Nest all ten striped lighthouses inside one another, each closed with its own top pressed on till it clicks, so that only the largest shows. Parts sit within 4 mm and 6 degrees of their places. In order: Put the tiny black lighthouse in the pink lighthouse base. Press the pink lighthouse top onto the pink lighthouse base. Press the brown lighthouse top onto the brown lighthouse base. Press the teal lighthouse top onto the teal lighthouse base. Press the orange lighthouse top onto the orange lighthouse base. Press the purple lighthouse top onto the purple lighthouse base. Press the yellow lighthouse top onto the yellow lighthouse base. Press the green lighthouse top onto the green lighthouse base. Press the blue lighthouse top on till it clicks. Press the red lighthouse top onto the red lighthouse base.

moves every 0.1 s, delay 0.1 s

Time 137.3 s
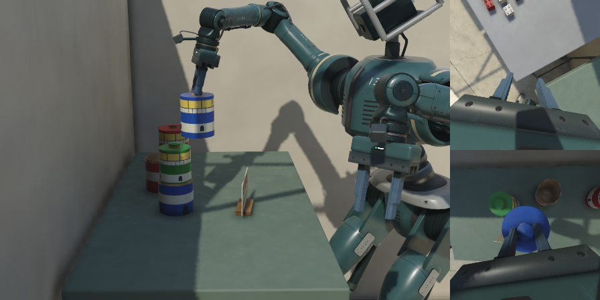C516 R479565648477597494476500597032e541515709 L566593475483597482425499566048e648559491

R474484459e470506462
R473497458e467514462
R477507462e471517467
R483512470e479514474
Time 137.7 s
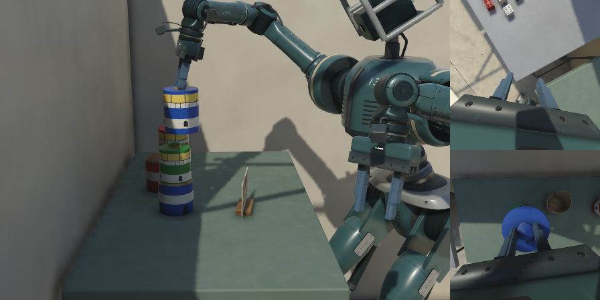C516 R468562631477597494476500597032e528519693 L566593475483597482425499566048e648559491

R490513483e489509486
R496511493
hold
R500502500
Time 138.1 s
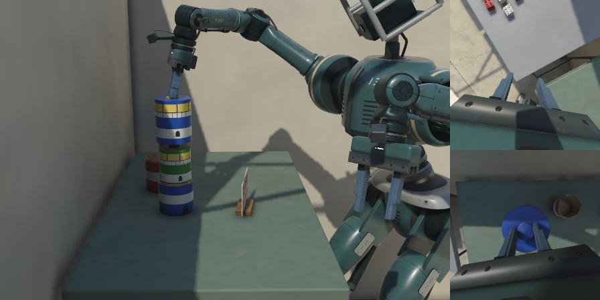C516 R466567626476597493476501597032e525522689 L566593475483597482425499566048e648559491

hold
hold
R501505501
R501511501
R500513501500499500500
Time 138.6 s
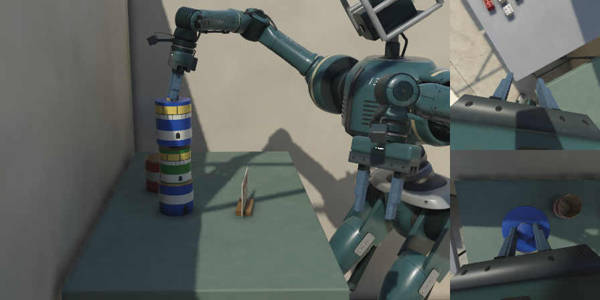C516 R466569627476597494476501597032e524522690 L566593475483597482425499566048e648559491

R500512500
R501511500
R500510500
R500506501
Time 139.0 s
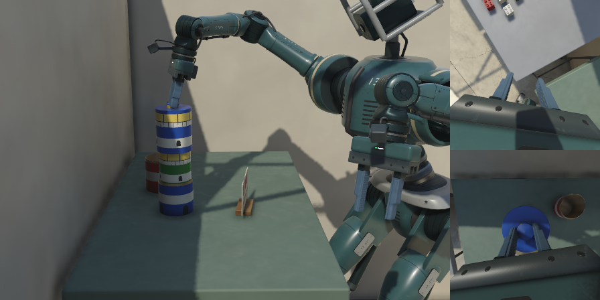C516 R466574626476597493475501597032e524524690 L566593475483597482425499566048e648559491

hold
hold
hold
R500516500
R500534500
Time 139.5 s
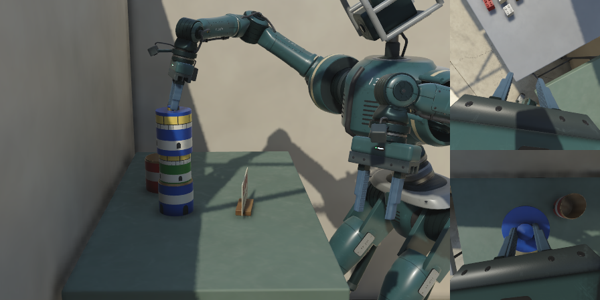C516 R466575627476597493475501597032e523524691 L566593475483597482425499566048e648559491

R500543501
R500541500e492515502
R501530500
R501520500
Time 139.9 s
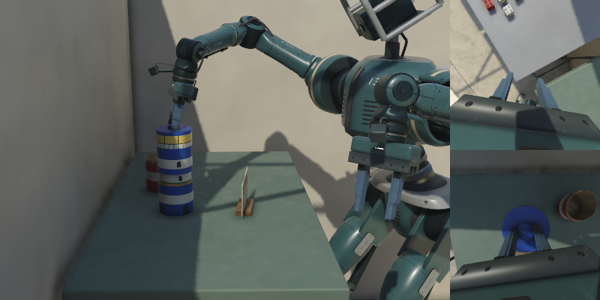C516 R466592627476597493475501597032e520530692 L567593475483597482425499566048e648559491

R500514500
R500515500
R501517500
R501523501
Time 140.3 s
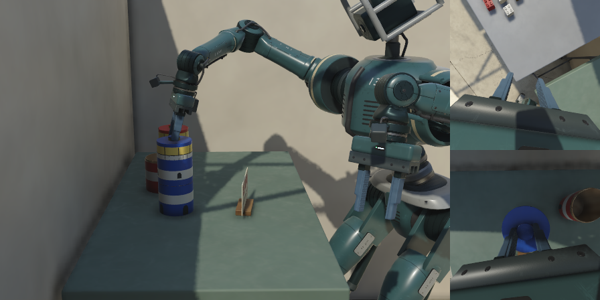C516 R466596626475597493475501597033e520531692 L567593475483597482425499566048e648559491

R500524502
R500521502
R500513502
R501503502
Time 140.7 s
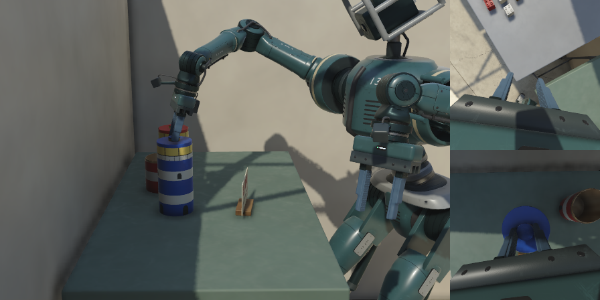C516 R466597626474596493476501597032e520531692 L567593475483597482425499566048e648559491

R500497501
R500493501
R500492500
hold
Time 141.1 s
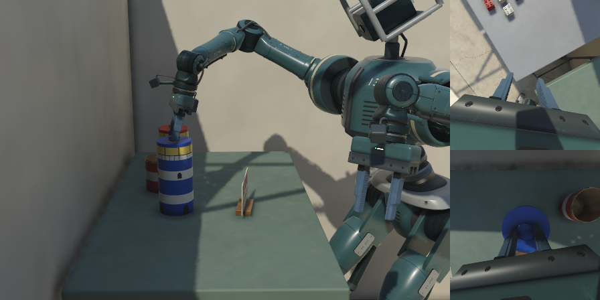C516 R466596627477597493475501597032e520530692 L566593475483597482425499566048e648559491

hold
hold
R500490500500501500500
R500482502500502500500
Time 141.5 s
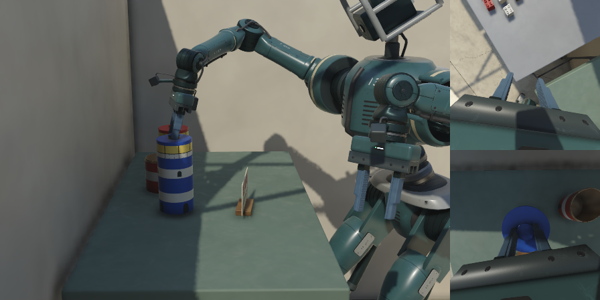C516 R466595627477597493475501597032e520530691 L566593475483597482425499566048e648559491

R498470508500505501500e505493505
R496459517500508501500
R493452525500509501500
R492452530499509501500
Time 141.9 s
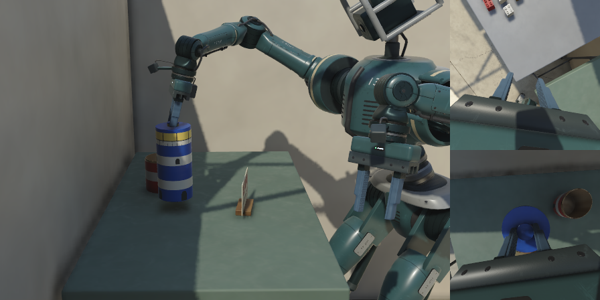C516 R464582632476597496484500599032e524525694 L566593475483597482425499566048e648559491

R490456535499509500500
R489460540500509500500
R487467544500509501500
R485475548500509501500
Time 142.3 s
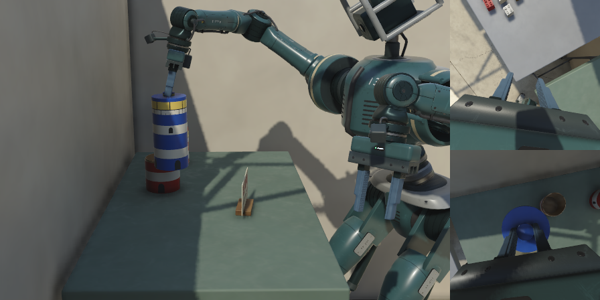C516 R460564647476597499497501600032e528522699 L566593475483597482425499566048e648559491

R483488551500509501500e503507517
R484500550500508501500
R486510544500505500500
R489515534500502500500
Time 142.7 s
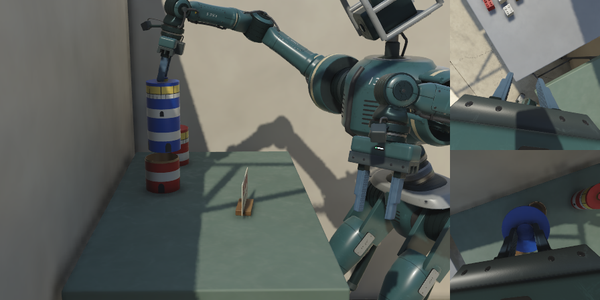C516 R453561668475597501509501600032e529526707 L566593475483597482425499566048e648559491

R494515518
R498511507
R501505501
hold
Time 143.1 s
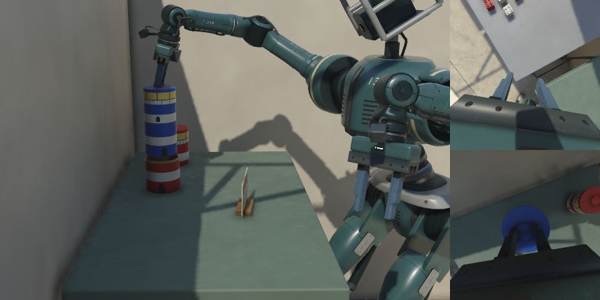C516 R451567676475597501510501600032e530528710 L566593475483597482425499566048e648559491

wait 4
R501497499
hold
hold
hold
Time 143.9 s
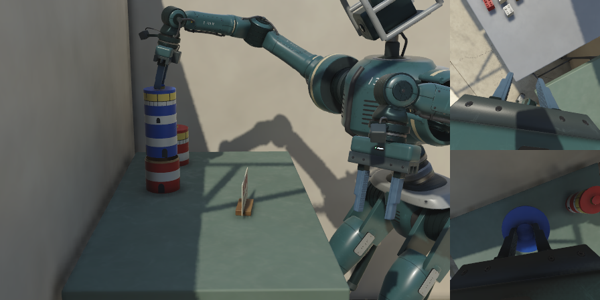C516 R451567675475597501510501600032e530528710 L566593475483597482425499566048e648559491

R501501500
R502505500
R502508500
R501509500
R501505500
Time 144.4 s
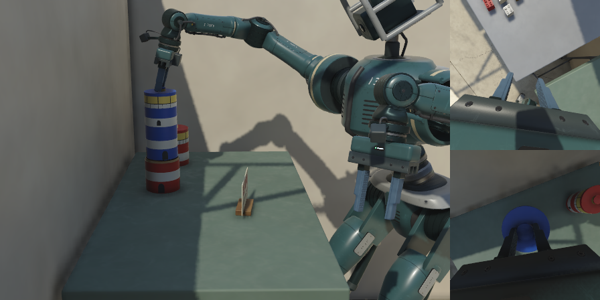C516 R451571676475597501510501600032e530530711 L566593475483597482425499566048e648559491

R501501500
hold
hold
R500512499
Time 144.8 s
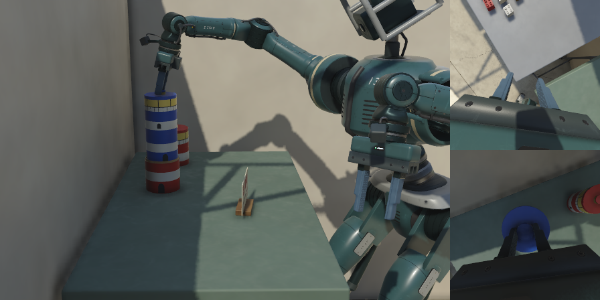C516 R451572676475597501510501600032e530530711 L566593475483597482425499566048e648559491

R500526500
R501533501
R501532500e497514506
R501532499
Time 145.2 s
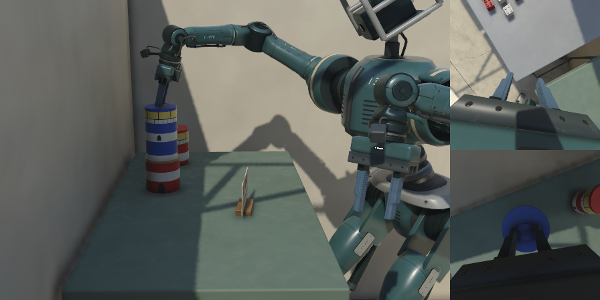C516 R451585676475597501510501600032e529535714 L566593475483597482425499566048e648559491

R501530500
R501521500
R502511500
R501502499
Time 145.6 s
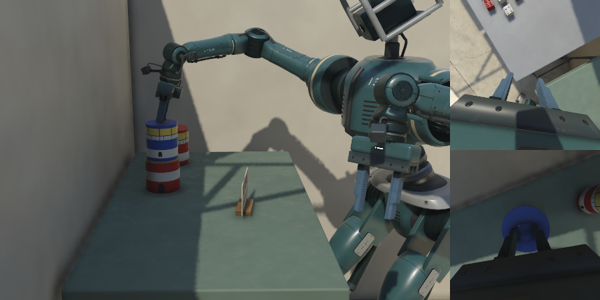C516 R451595675475597501510501599032e528538715 L566593475483597482425499566048e648559491

R500501500500500500516
hold
hold
hold
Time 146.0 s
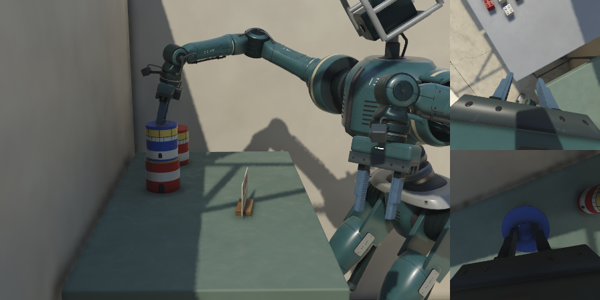C516 R451596675475597501510501599032e528538715 L566593475483597482425499566048e648559491

hold
hold
hold
hold
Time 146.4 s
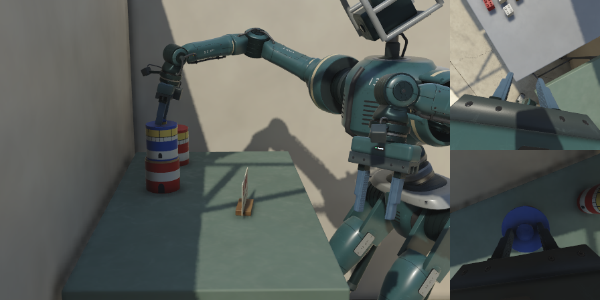C516 R451596676475597501510501599048e528538715 L567593475483597482425499566048e648559491

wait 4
R500501501
hold
hold
R500502500
hold
R500500500
R500493501
R499484505500501500500
R499474517500503500500
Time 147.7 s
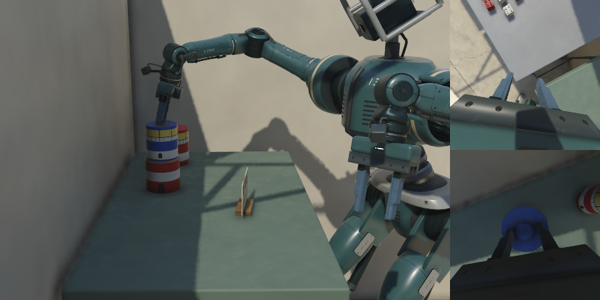C516 R451593677475597502510501599048e529537715 L566593475483597482425499566048e648559491

R500471531500505500500
R501481545500507500500
R502495552500509500500
R503508554500511500500e512516522
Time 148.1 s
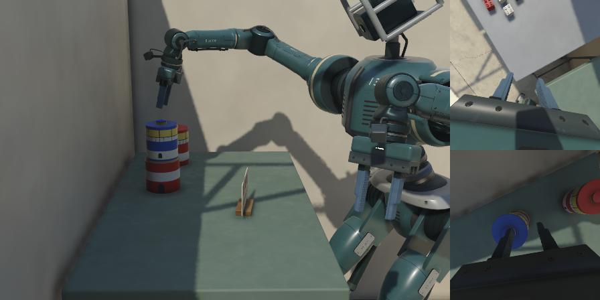C516 R451585693475597504520501598048e534538721 L567593475483597482425499566048e648559491

R504515554500511500500e512519522
R504519554501511500500e511519519
R504520553501511500500
R503521552500511499500
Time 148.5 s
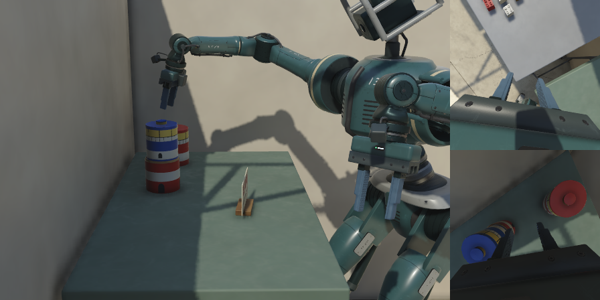C516 R453592716476597508536501593048e539546729 L566593475483597482425499566048e648559491

R502522551500510500500
R502523551501510500500
R502522550501509500500
R500520543501506500500
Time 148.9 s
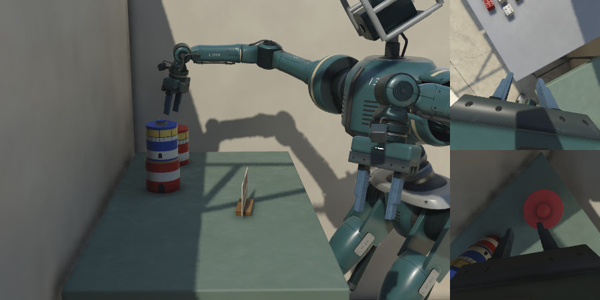C516 R454602738478597511549501587048e541551733 L567593475483597482425499566048e648559491

R499518534500504500500
R498515520
R499511509
R499506502
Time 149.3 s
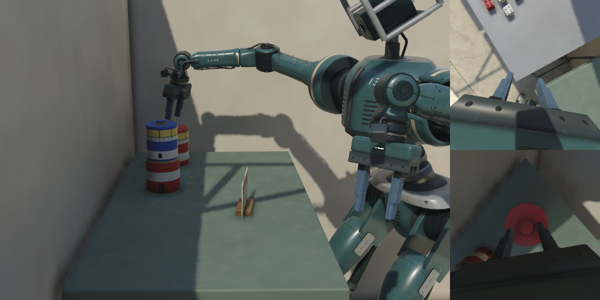C516 R453608748479597511552501585048e540552732 L566593475483597482425499566048e648559491

hold
R500500500
hold
R500502500
R500511500
